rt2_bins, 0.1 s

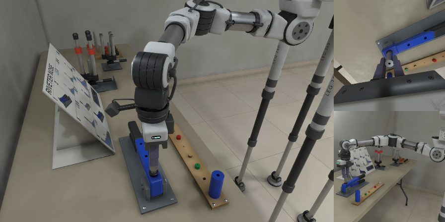R 794 319 901, 1 0 -100, -5 -100 -1, 20. Base. Camera 856 709 1293, -20 -81 -55, -97 22 2

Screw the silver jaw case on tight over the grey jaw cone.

0 128 128 128 128 130 83 230 128 128 128
